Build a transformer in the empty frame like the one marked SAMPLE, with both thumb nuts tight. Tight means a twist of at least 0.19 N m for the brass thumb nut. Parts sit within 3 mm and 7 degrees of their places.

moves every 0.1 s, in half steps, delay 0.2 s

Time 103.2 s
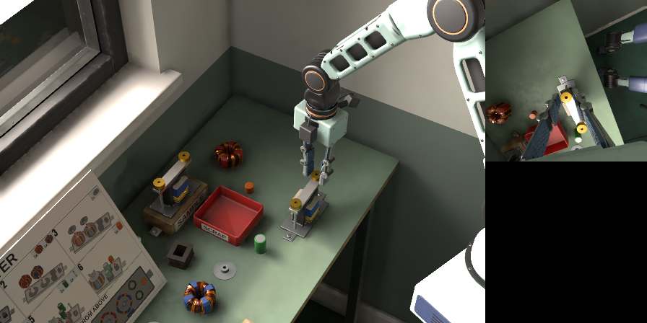C546 R531813541499600500581501441031e580680503

R500500500501394502500
R500500500501400502482
R500500500500430500500e510504510
R500500500500470500500
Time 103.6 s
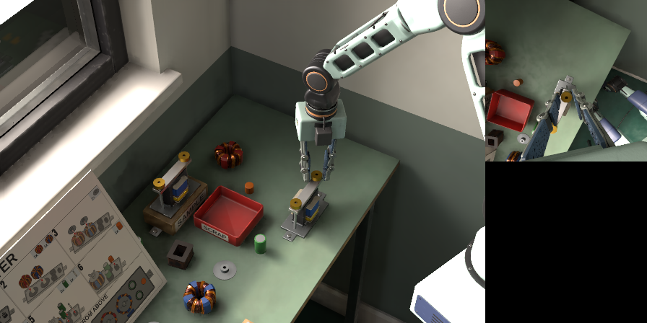C546 R531813541499600500598501519031e585682509

R499498498500496500500
R499498498500518500500
R499500498500554500500
R499500498500586500500
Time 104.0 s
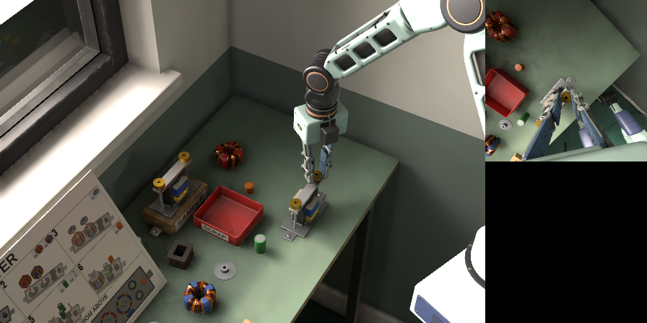C546 R531813541499600500593501538023e587682510

R499500498500598500500
R499500498500602500500
R499500498497600500500
R499500498498602501500
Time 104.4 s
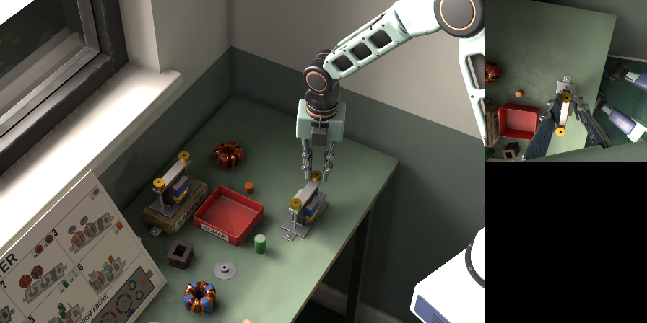C546 R531813541499600500597501475022e583681506

R499500498500602500500
R499500498499600498500
R499500498499600498500
R499500498499602498500
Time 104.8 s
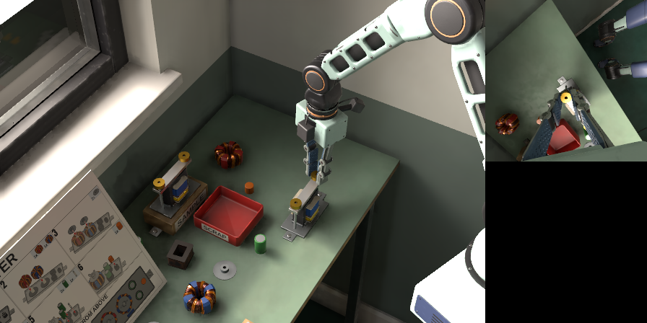C546 R531813541499600500560501420022e579680502

R499500498498602501500
R499500498498602501500
R499500498499602498500
R500500500499600498500
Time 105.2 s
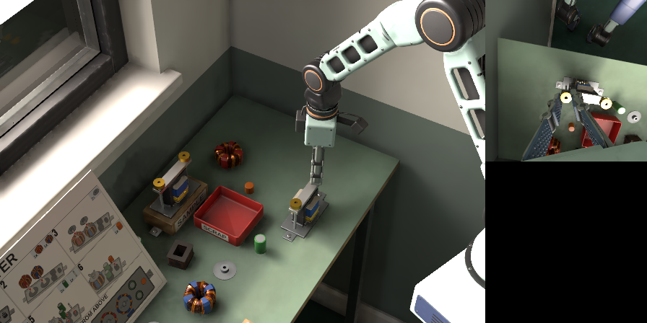C546 R531813541499600501477500403022e575680497

R500502500498602501500
R500502500498602501500
R500502500500602500500
R500502500500602500500
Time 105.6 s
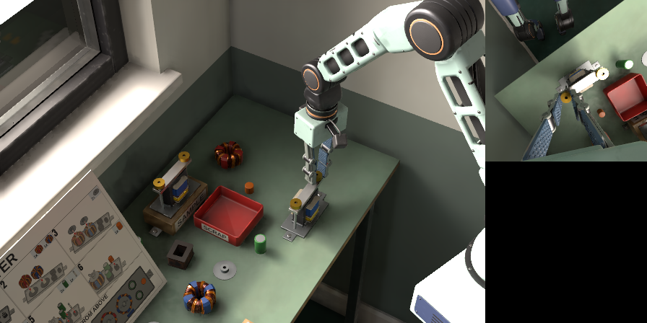C546 R531813541499600501416499446022e570680493

R500502500500600500500e470508475
R500502500499600498500
R500502500499602498500
R500502500500602500500
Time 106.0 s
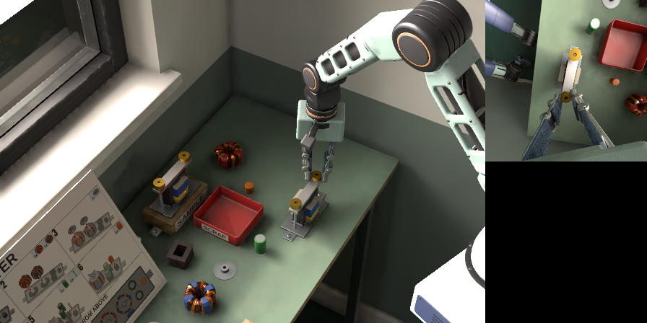C546 R531813541499600501401499511022e565681488

R500502500500602500500
R500502500500600500500
R500502500500602500500
R500502500499602498500
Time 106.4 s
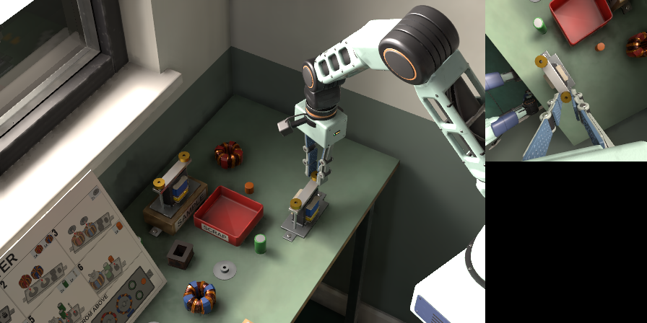C546 R531813541499600500445499583022e559683483

R500502500499602498500
R500502500500594500500
R500502500500558500500
R500502500500520500500
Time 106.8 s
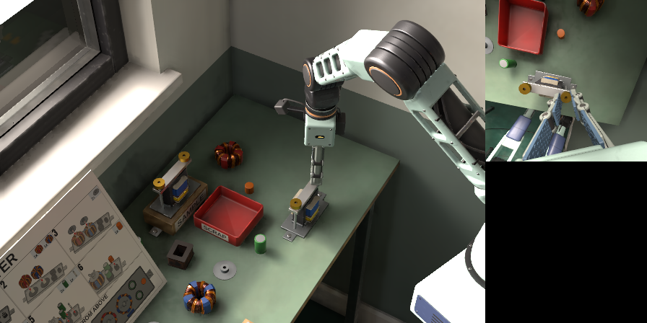C546 R531813541499600500518500598022e553686478

hold
hold
R500502500500486500515
R500502500500466500508
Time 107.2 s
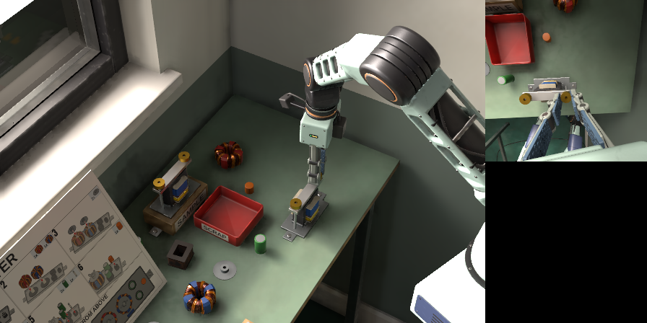C546 R531813541499600500535500594022e552687476

R500502500500436500500
R500500500500408500500
R500498500500396500500
R500500500500394500500
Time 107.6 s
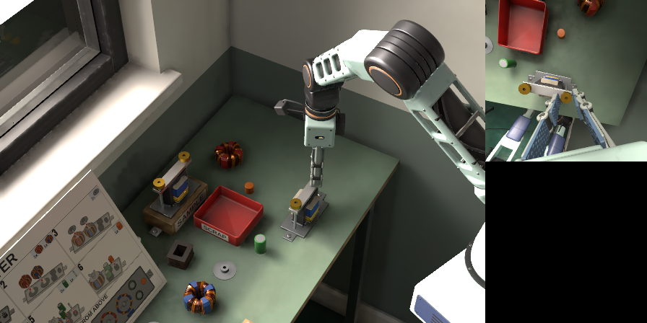C546 R531813541499600500499500600031e554686478

R500500500500392500500
R500500500501392502500
R500498500500392500500
R500500500500394500500e520492520
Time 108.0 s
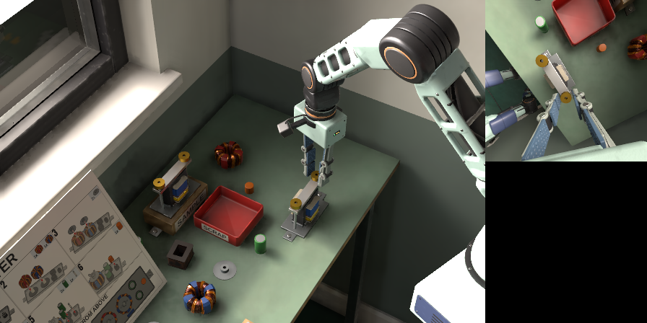C546 R531813541500600501427499568031e559683484

R500500500500394500500
R502500499500394500500
R500500500500392500500
R500500500500394500500
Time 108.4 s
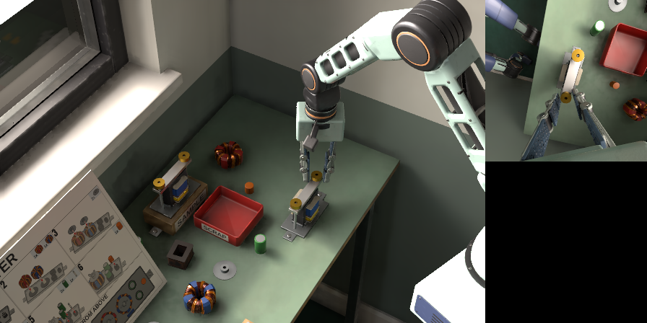C546 R531813541500600501400500493031e565681488

R498498501500394500500
R500498500500392500500
R500500500498396501500
R500502500500394500500
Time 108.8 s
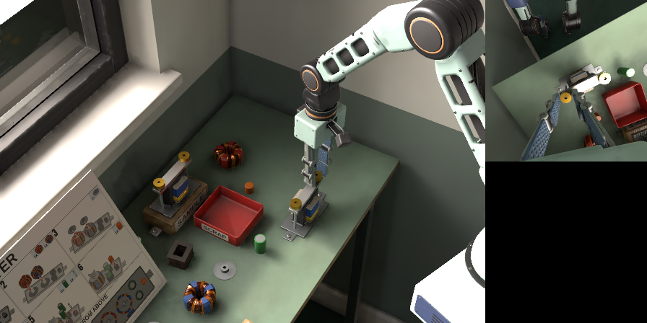C546 R531813541499600501437500423031e570680493

R501500502501394502500
R500500500500392500500
R500500500500394500500
R499500498500396500500e518502516
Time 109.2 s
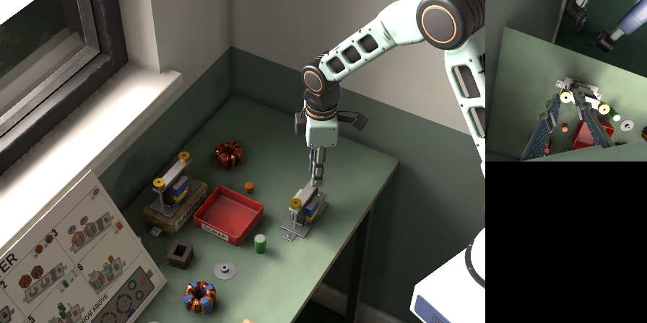C546 R531813541499600501503501400031e575680499

R502500499500394500500
R500500500501392502500
R500500503501394502500
R500500500500392500500
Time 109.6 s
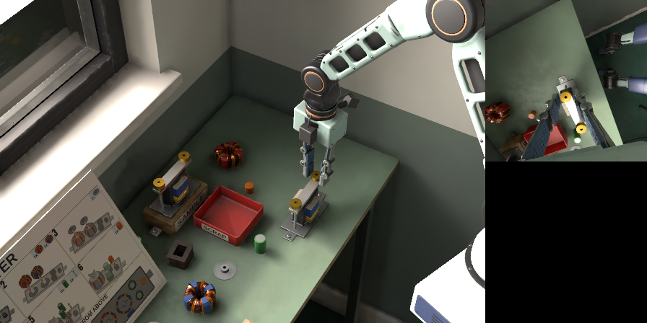C546 R531813541499600500581501441031e580680503

R500500500500394500500
R500500500500402500482
R500500500500430500500
R500500500500468500500
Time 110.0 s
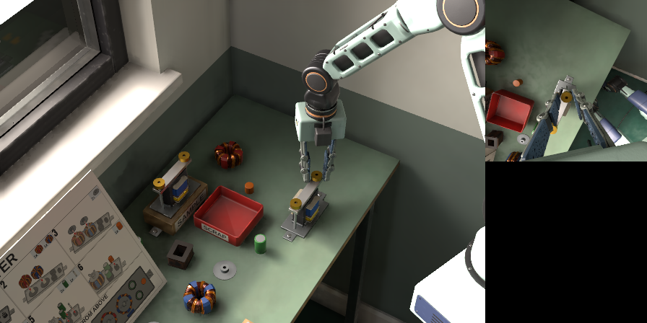C546 R531813541499600500598501519031e585682508

R499500498501496502500
R499500498501518502500
R499500498498554501500
R499500498497586500500
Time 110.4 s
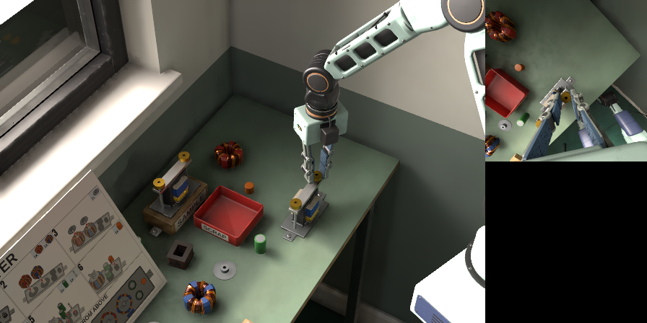C546 R531813541499600500592500540023e587683510

R499500498499598498500
R499500498500600500500
R499500498500604500500
R499502498500604500500
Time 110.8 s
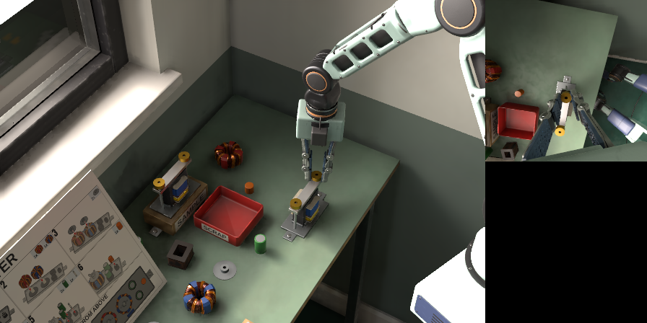C546 R531813541499600500597501476022e584681507

R499502498500602500500
R499502498497602500500
R499502498497602500500e473498475
R499502498500600500500
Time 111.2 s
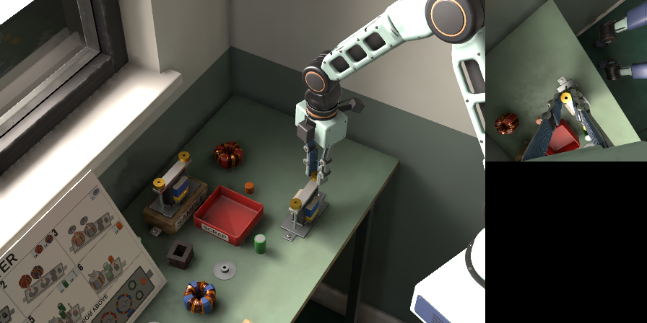C546 R531813541499600501560501420022e579680502

R499502498499602498500
R497502500499604498500
R499502498500602500500
R499502498500600500500
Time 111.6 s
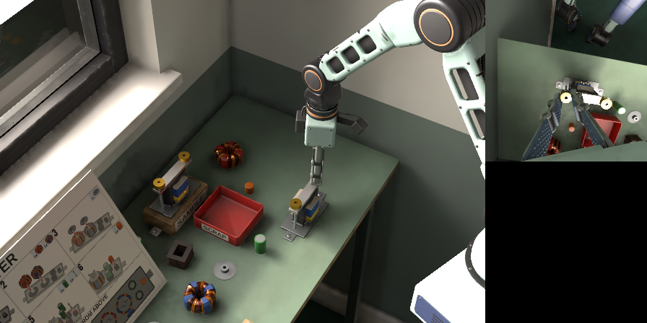C546 R531813541499600500477500403022e574680497

R500502500498602501500
R500502500498602501500
R500502500499600498500
R500502500499600498500
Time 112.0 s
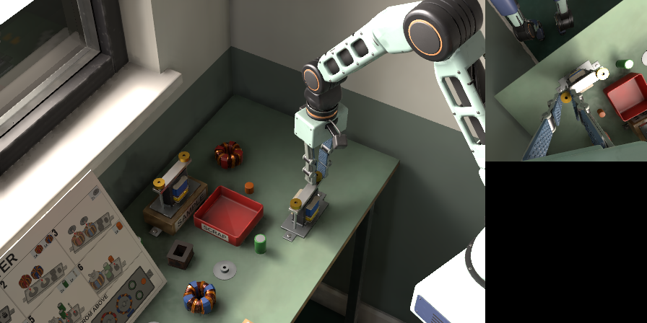C546 R531813541499600501415499447022e569680492

R500502500500602500500
R500502500500602500500
R500502500500602500500
R500502500500602500500
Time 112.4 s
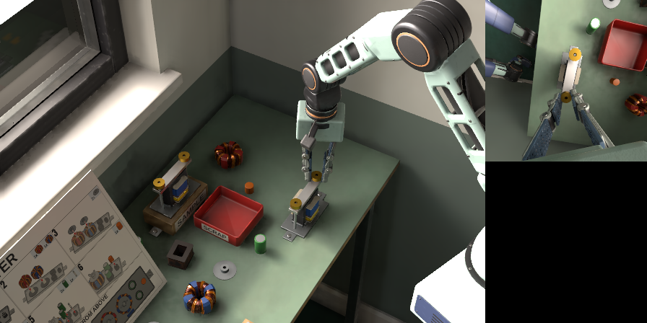C546 R531813541499600501402499521022e564681488

R500502500500602500500
R500502500500600500500
R500502500500600500500
R500502500500602500500
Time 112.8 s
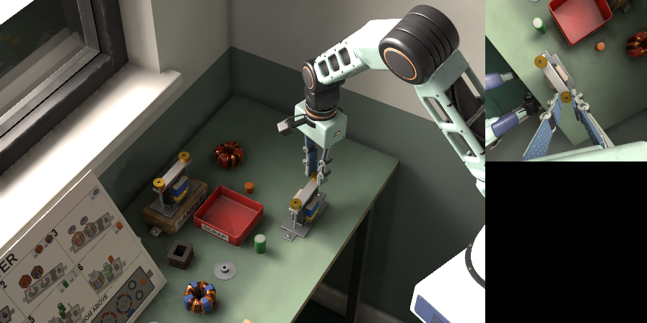C546 R531813541499600501437499578022e559683483

R500504500499600498500e468520475
R500504500497592500500
R500502500500560500500
hold
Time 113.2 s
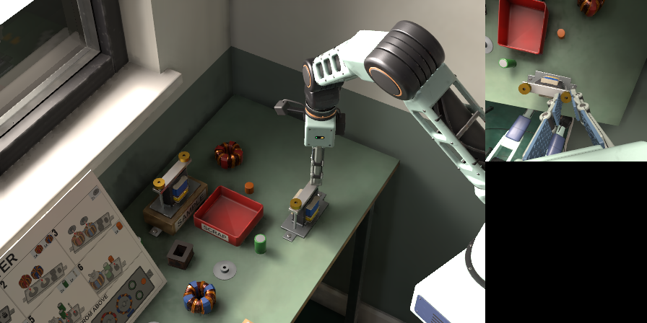C546 R531813541499600500518500598022e553686478

R502502499500502500500
hold
R500502500500498500515
R500502500500486500508
R500502500500468500500
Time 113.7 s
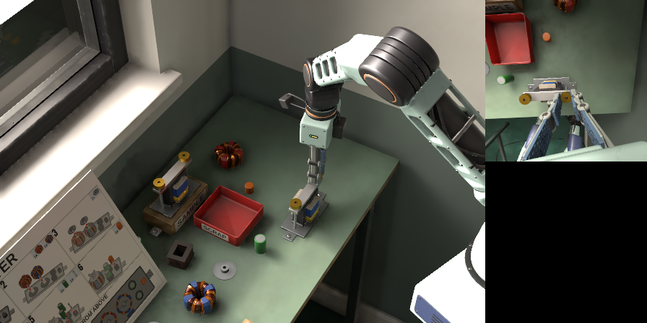C546 R531813541499600500535500594022e551687476

R501500502500436500500
R500500500500408500500
R500500500500396500500
R500500500500392500500
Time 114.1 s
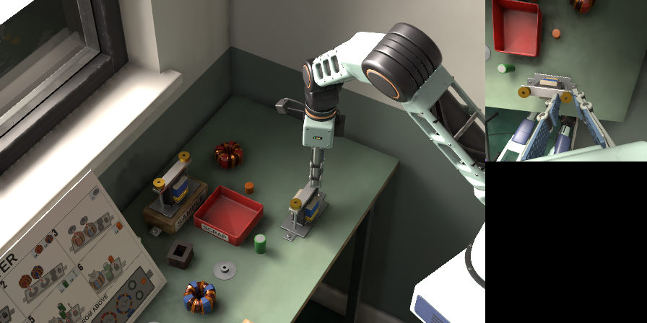C546 R531814541500600500509500600031e553686478

R500498500500392500500
R500498500501392502500
R500500500500396500500
R500500500500394500500
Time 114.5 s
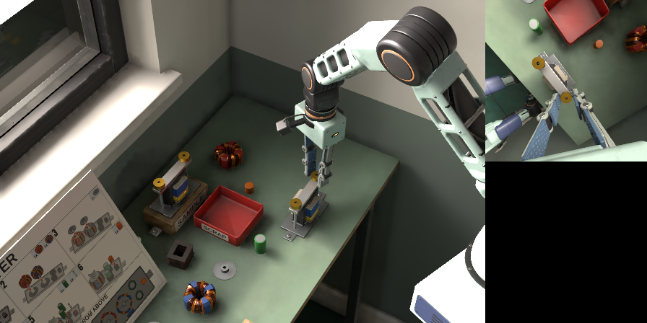C546 R531814541500600501434500575031e559683484

R498500501498394501500e520494520
R502500499500392500500
R499500498500392500500
R500500500500394500500
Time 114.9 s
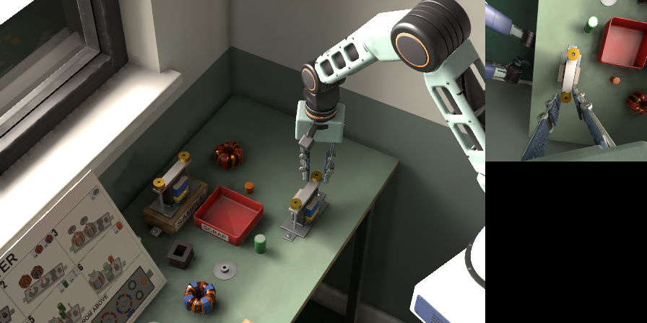C546 R531813541499600501400499504031e565681489

R500500503500394500500
R500500500500394500500
R500498500500396500500
R500500500500394500500
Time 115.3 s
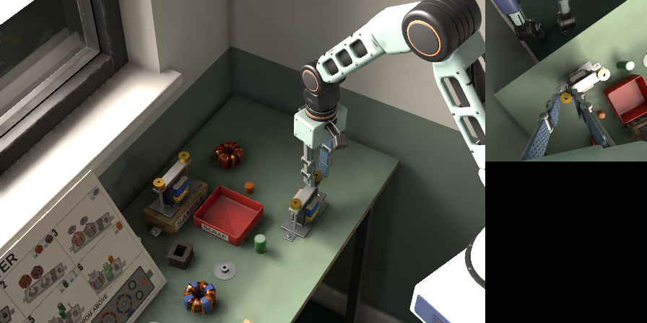C546 R531814541500600501429500429031e570681493

R500500500498392501500
R500500500500392500500
R500500500501394502500
R499500498501394502500
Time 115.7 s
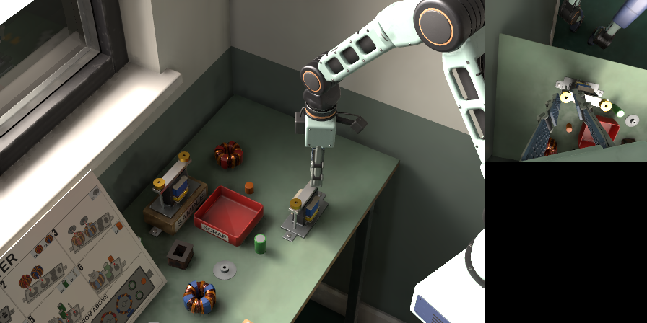C546 R531813541499600500503500400031e575680499

R500500500500394500500
R500500500500396500500
R500500500500394500500
R502500499500394500500
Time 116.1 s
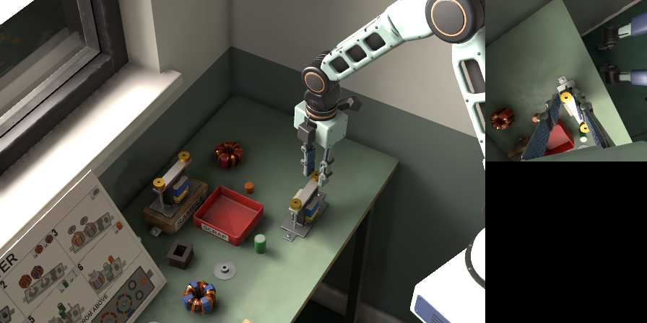C546 R531813541499600500575501434031e580681503

R500500500501394502500
R500500500501398502482e518506519
R500500500500432500500
R497500500500468500500
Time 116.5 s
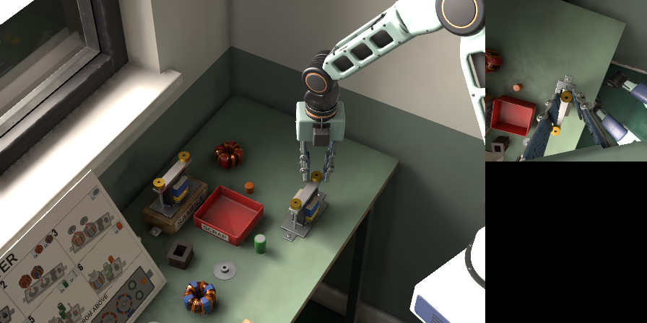C546 R531813541499600500600501499031e585682509

R498500501500496500500
R497500500500518500500
R497500500500554500500
R497500500498586501500
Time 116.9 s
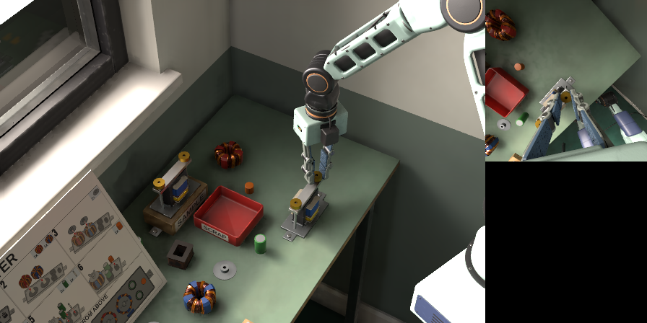C546 R531813541500600500592500540023e587683510

R499500498498602501500
R499502498500606500500
R499502498500604500500
R500502500500602500500
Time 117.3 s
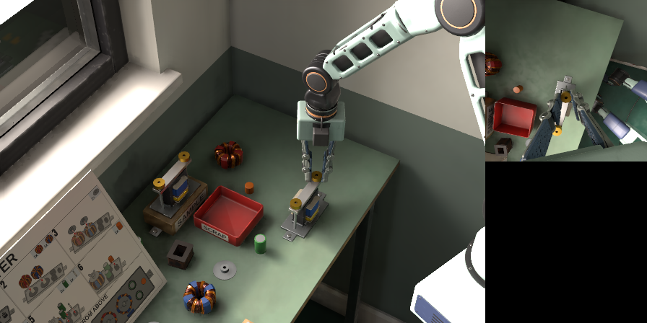C546 R531813541499600500599501484022e583681507

R500502500499602498500
R500502500499602498500
R499502498500602500500
R500502500500604500500
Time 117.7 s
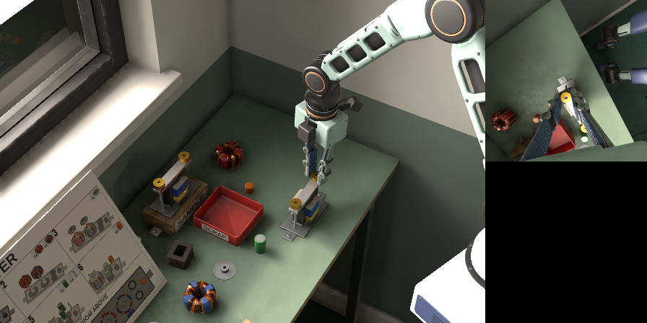C546 R531813541499600500566501425022e579680502

R500502500497604500500
R500502500497604500500
R500502500500602500500
R500502500500604500500
